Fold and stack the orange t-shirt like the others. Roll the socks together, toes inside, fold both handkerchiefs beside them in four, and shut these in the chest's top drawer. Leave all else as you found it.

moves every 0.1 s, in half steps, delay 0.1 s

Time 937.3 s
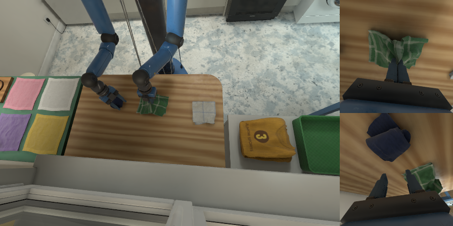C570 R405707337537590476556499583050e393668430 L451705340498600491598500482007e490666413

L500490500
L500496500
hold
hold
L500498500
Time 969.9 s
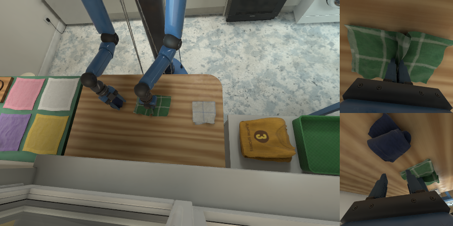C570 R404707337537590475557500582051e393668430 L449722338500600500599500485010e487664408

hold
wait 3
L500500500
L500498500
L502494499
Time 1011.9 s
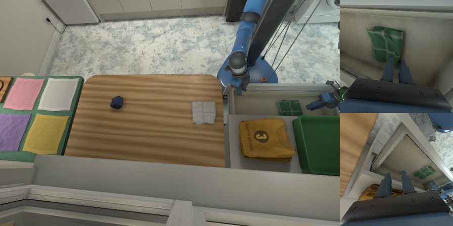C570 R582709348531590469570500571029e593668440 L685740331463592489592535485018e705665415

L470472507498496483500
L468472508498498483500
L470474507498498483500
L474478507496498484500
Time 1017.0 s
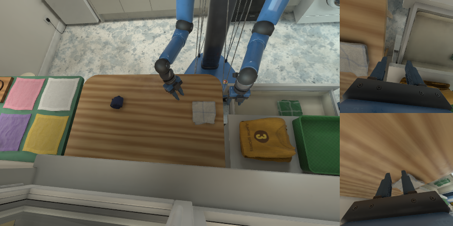C570 R490709347531590469570500572029e504668439 L565711334499599486600500493051e603664414

B504452500
B504456501
B503461501
B502467500
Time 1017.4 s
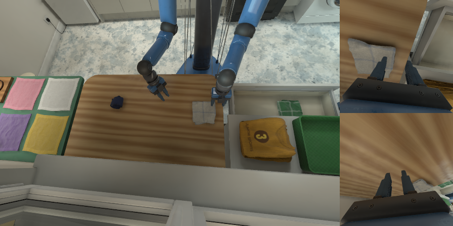C570 R469709347532590469570500572029e482668439 L544711333499599486600500493051e581664414

B502474500
B502481500
L504500500500500500500 B501487500
hold
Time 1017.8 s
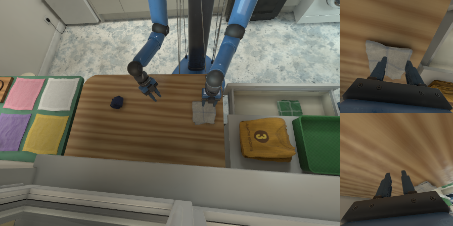C570 R458709347532590469570500572029e470668438 L533711333499599486600500493051e569664413

hold
hold
hold
hold
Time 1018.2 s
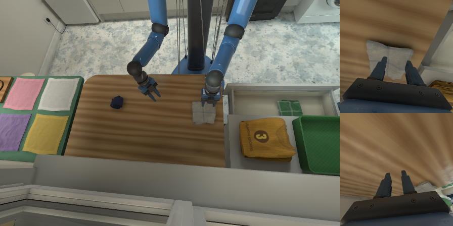C570 R458709347531590469570500572029e469668439 L534711333499599486600500493051e567664413

hold
hold
hold
hold
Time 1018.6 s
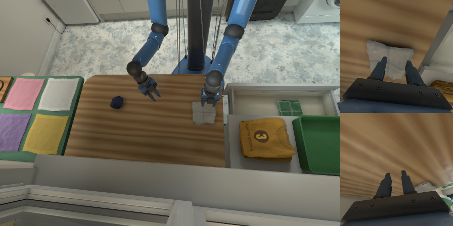C570 R458709347531590469570500572029e469668439 L533711333499599486600500493051e567664413

R496498500500502500503 L498500501
R487498500501506502506 L495502498502500499500
R475498499504510503500 L487506497504500500500
R466496499506514504512 L482510496506500499500
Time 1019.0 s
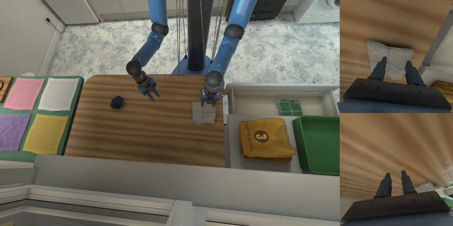C570 R456709347530590469572500569029e468668438 L533712333499599487600500493051e567663413

R455494500506518504500 L479512495506500499500
R449494501505520506505 L478512493507500501500
R448494500507520505500 L477512494509500500500
R448494500507520505504 L478514496509500500500
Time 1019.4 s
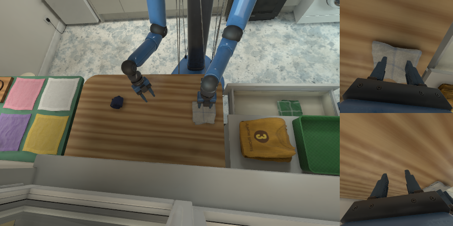C570 R446708347522593469581500559046e467668436 L528715332500600493600500493051e564661409

R455494500507518505500 L483514498506502499500
R462496500506518504504 L490514498504502500500
R468498499505516504500 L495514498503500501500
R472498499505514504504 L500514500503500501500
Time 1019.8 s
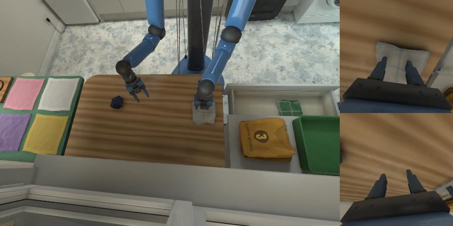C570 R436707347516595471588500547054e464667433 L525718331500600498600500492051e561659404

R472496499505514502500 L501514502503500501500
R470496499505514502504 L500512500502500499500
R468498499506514504500 L503510505502500499497
R464498500506516504505 L506506512502500499496
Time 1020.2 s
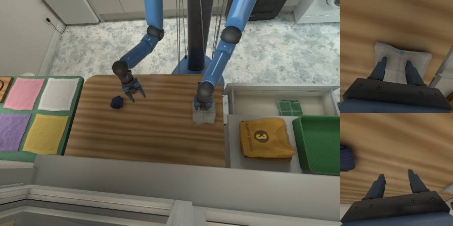C570 R430707347511596474593500537062e462667431 L525721331500600499600500492051e561658403

R460498500505516502500 L513504520500500500509
R456498502508518503505 L517504525500500500500
R454496501508518503500 L519504528
R454498501508516503504 L517504529502500499500
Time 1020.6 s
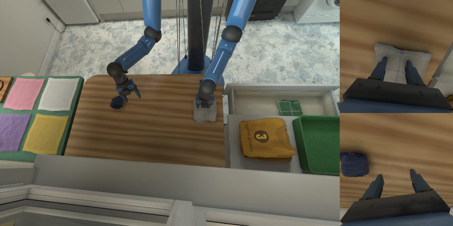C570 R421706347506597478597500525072e459665427 L527721336500600499600500492050e563660407

R454498501508516503500 L517502529
R455498500508516503503 L519504528
R458498501505514502500 L523504527
R462498501504512500500 L527502527
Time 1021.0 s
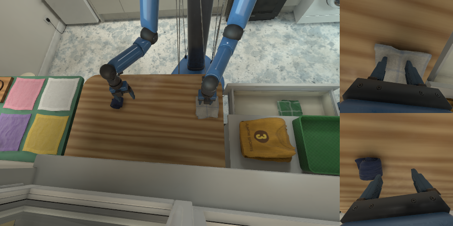C570 R410706347502599483599500513079e454663422 L531722341500600500600500492050e566663413

R465500502504512500500 L529504526
R464500500505512502505 L529504526
R463502503505510502500 L529504526
R464500500503510501503 L531504525
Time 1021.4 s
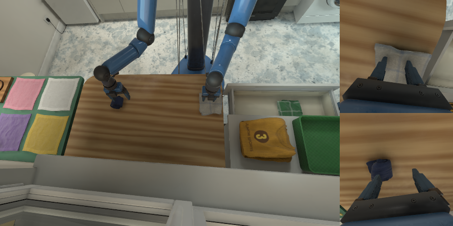C570 R402706348501599487600500504084e450661419 L537722346500600500600500492050e570665419

R465500502504510500500 L531502525
R465500502504510500500 L529502526
R467500501503510501500 L525504523
R471500501503508501503 L522504520
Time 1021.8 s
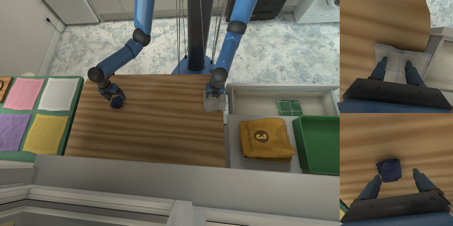C570 R395707348500599490600499496087e445658416 L543722351500600500600500492050e573667424

R480500501503506501500 L516504514
R488500499 L512502510
hold
L504504503
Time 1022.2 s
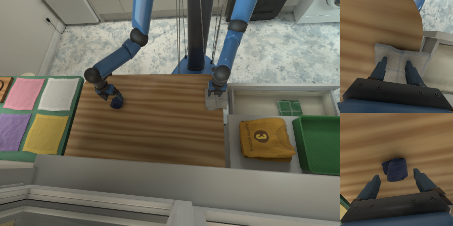C570 R391707348499600491600500493090e443656414 L545721354500600500600500492050e575668428

hold
hold
R500500500 L504498503
R500502500502502499500 L504492503501500502500
R499504498 L503484501
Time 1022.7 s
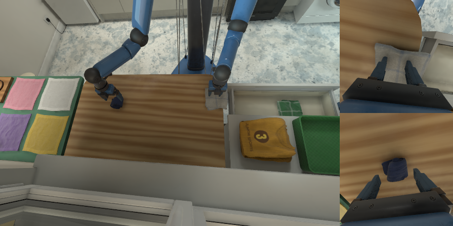C570 R391707348499600491600500493090e443656414 L546721354500600500600500492050e575668428

R499504498503500501504 L504478498500500504500
R497506499 L507474496501500506500
R497506499502500499500 L514476497500500509500
R499508498502500499500 L520476494501500520500
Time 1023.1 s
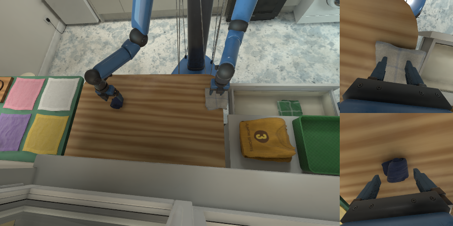C570 R390708348499600493600500492090e442656413 L547716353495600500600505492050e575668428

R499508498503500501500 L528480493503500528503
R499508498503500501500 L536484491503500532500
R499508498 L542486490501500533500
R499510498502500499500 L541486488501500533500
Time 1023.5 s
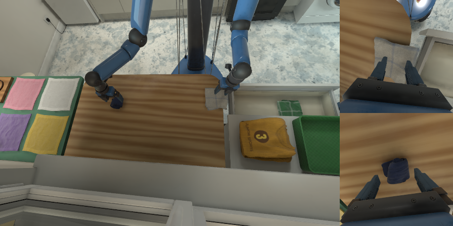C570 R390710347499600495600500492094e442655412 L554712352474597502596526492053e578668429

R499510498 L539488489503500532500
R499512498503500501500 L540494491503500532500
R499512498504500500500 L542498490503500532500
R500512500 L542502490503500532500
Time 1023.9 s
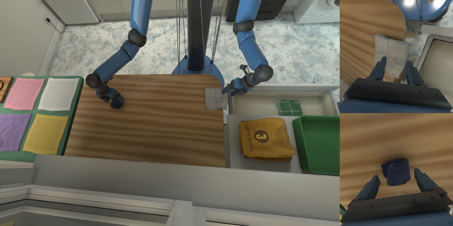C570 R390713347500600497600500492094e441654411 L563710349451587504587549493053e582668426

R500512500503500501500 L539504489503500532503
R500514500503500501500 L538506492501500533500
R497514499502500499500 L537508490501500533500
R498516501502500499500 L532512492502500530500
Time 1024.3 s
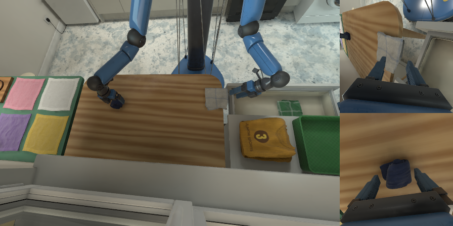C570 R390716347500600499600500492094e440653410 L571711347430572506571570494056e587666420

R500516500 L526514493503500528500
R500514500 L516516496503500523500
R500514500 L510518497501500520500
R500512500 L504520500500500518500
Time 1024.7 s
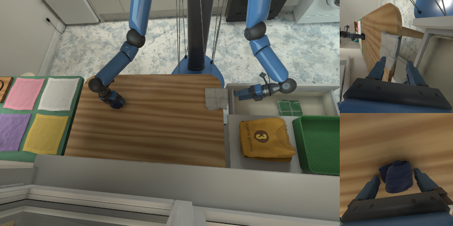C570 R390719347500600500600500492094e440652409 L576715345417556507556583496056e593664413

R500510500 L501516502500500513500
R500508500 L500514500502498508500
R500506500 L502510499500498504500
hold
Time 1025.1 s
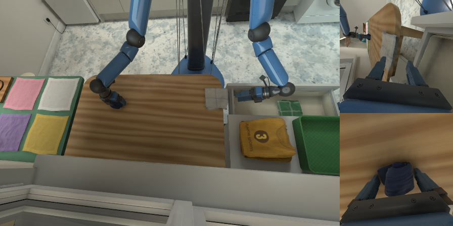C570 R390722347500600499600500492094e440652409 L577718345412547507547588497056e596661409

hold
L498500501
hold
hold
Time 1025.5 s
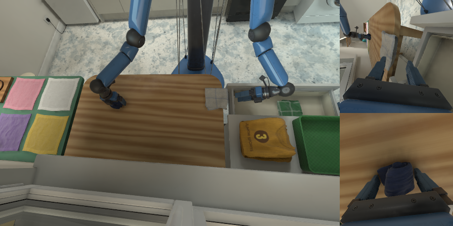C570 R390722347500600499600500492094e440652409 L577719345412547506547588496056e597661409

hold
L498502501
R500500500502500499496 L494504501
L489506501
R500498500500500500491 L483510502
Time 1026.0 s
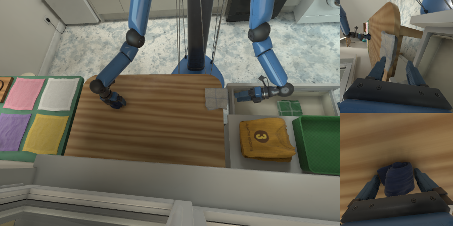C570 R389722347500600500600500492094e439652408 L576719345412547507547588496056e596661409

L479512502
R501500502500500500495 L476512501
L476508501
R500500500500500500495 L474502502
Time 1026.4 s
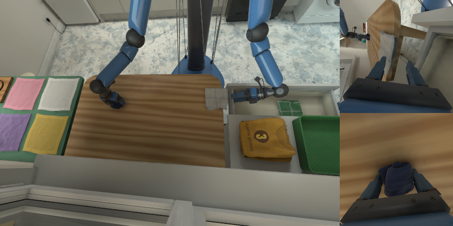C570 R390722347500600500600500492080e439652408 L571722346412547507547588496056e595662409

L474500502
R500500500500500500494 L474500502
L477500503501500502500
R500498500500500500490 L479500502501500502487
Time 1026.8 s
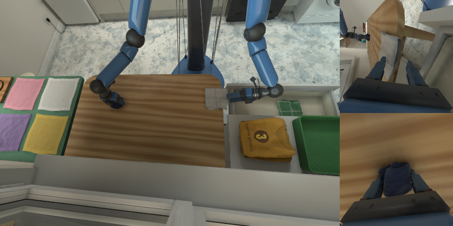C570 R390722347500600500600500492069e439652408 L565722346412547507547588496056e592663411

R500498500 L482498500500500500500
R500500500500500500490 L487496500500500500475
R501500502 L487498502
R501498502500500500490 L489498501500500500473
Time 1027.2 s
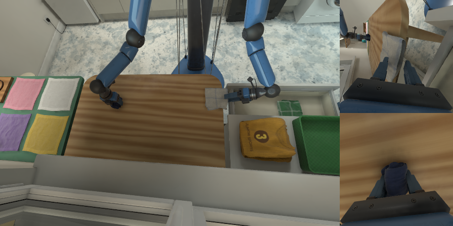C570 R390722347500600500600500492049e439652408 L561722346412547507547588497037e590664412

R503500501500500500490 L492496502
R502500499500500500490 L494496501500500500491
R502500499500500500490 L496498500
R500498500500500500490 L497498499500500500497
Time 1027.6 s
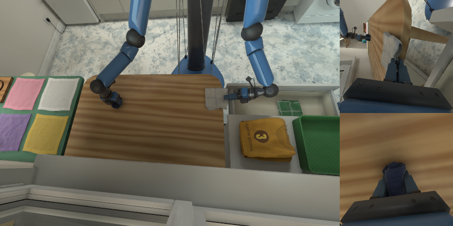C570 R390722347500600500600500492039e440652408 L560721347412547507547588497009e590664414

hold
L501500502500500500504
L501500502500500500495
R500500500500500500490
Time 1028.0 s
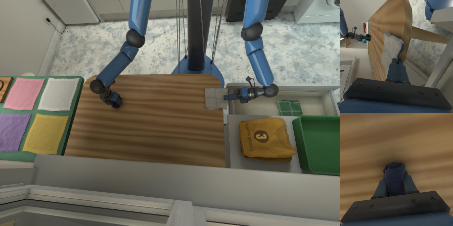C570 R390722347500600500600500492030e440652408 L559721347412547507547588497004e589664414

R500500500500500500490
hold
hold
L500500500
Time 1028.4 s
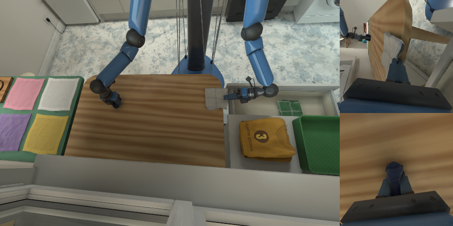C570 R390722347500600500600500492022e440652408 L559721347412547507547588497003e589664414

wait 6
R500498500 L500496500499500498500
R500496500 L499492498498500496500
R501492502498500501500 L497486499496500493500
R503490501 L496482502495500491500
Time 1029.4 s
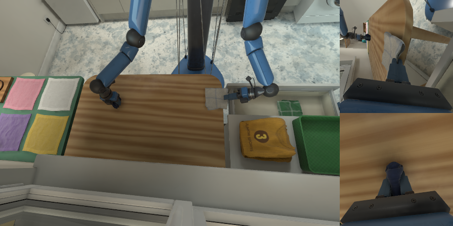C570 R390721347500600500600500492022e440652408 L559720346412548507548588496003e589664414

R500486500 L496478502495500489500
R500484500 L496476500495500489500
R500484500 L496474500494500488500
R503486501497500499500 L496472500494500488500
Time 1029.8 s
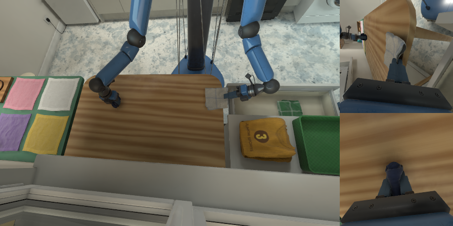C570 R390718347500600499600500492021e440653409 L559716347417555504555583493003e587666419

R503484501 L493470499493500486500
R504482503497500499500 L490470498492498484500
R505480502496500500500 L490470498493498481500
R507482501496500500500 L487470497492498480500
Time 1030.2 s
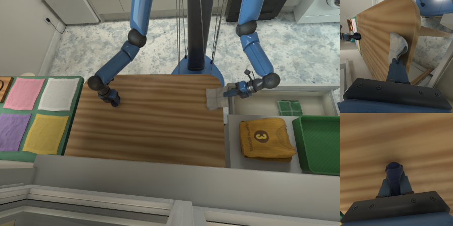C570 R391715347500600497600500492021e441654410 L557710346423564500564576489003e585667424

R508482503496500500500 L485470497492498480500
R510482502496500500500 L485470497492498480500
R512482501496500500500 L487470496492498480500
R516482501496500500500 L487470496490496480500
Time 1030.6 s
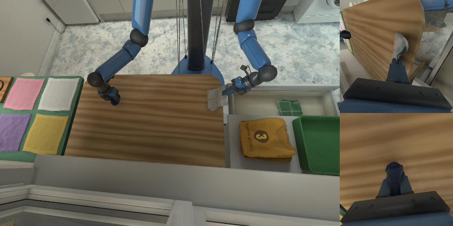C570 R392711347500600494600500492021e443656413 L554703346435575495575564486003e582668427

R522484504496500500500 L486470494492496480500
R529486503496500500500 L485472492492496480500
R537488501496500500500 L485472488492496480500
R538488500 L485472488492496480500
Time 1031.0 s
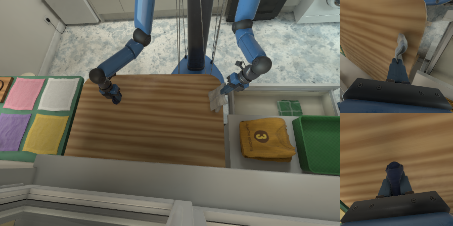C570 R397708348499600490600500492021e447659416 L551697344447584488585551484003e581668429

R538488500497500499500 L485472488494496479500
R538488500496500500500 L487476489494496479500
R535490502 L488478490493496481500
R530490501497500499500 L489480492494496485500
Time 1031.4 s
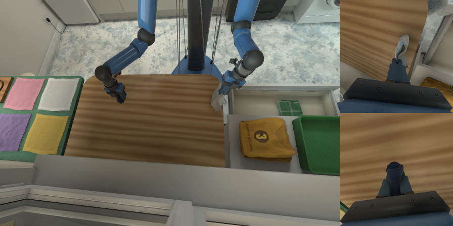C570 R406705348499599488600500492021e452661419 L548691342462591481592535484003e579668426

R523494502 L492484493497498490500
R516496501 L495488494497498495500
R509498500
L500498500499500498500
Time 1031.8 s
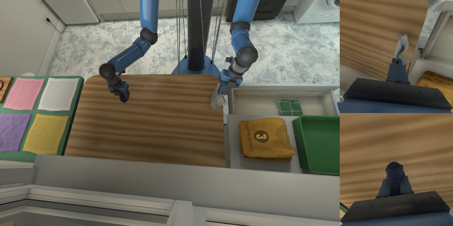C570 R411703348499599486600500492021e454663421 L546687340470593478595527486003e577667424

hold
hold
hold
hold
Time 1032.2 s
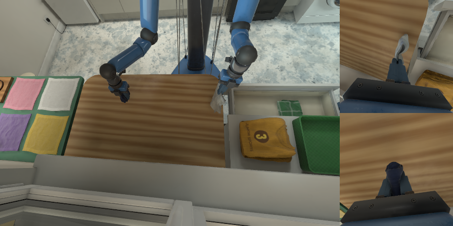C570 R411704348499599486600500492021e454663421 L546687340471593477595526485003e577667424

hold
hold
hold
hold
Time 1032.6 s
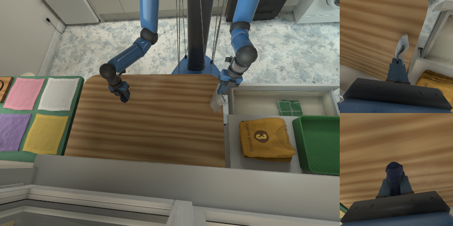C570 R411704348499599486600500492021e454663421 L546687340471593477595527485003e577667424

hold
hold
hold
hold
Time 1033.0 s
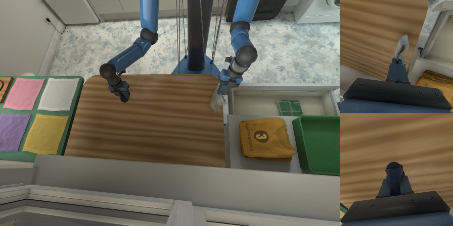C570 R411704348499599486600500492021e454663421 L546687340471593477595527485003e577667424

hold
hold
hold
hold
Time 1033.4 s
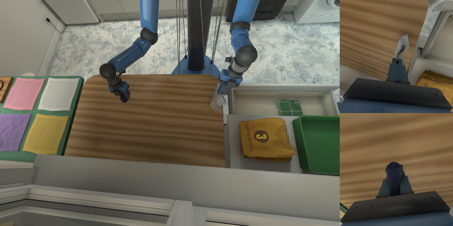C570 R411704348499599486600500492021e454663421 L546687340471593477595527485003e577667424

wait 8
B500501500
B500503500
L500500500 B500505500
B500506500
B500507500
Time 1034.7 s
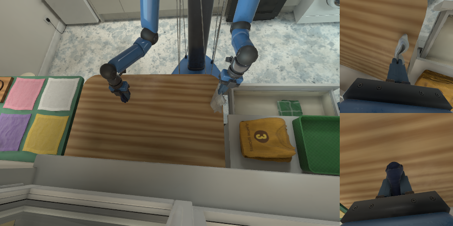C570 R412704348499599486600500492021e455663421 L546687340471593477595526485003e578667424

B500508500
B500509499
B500510499
B500510500
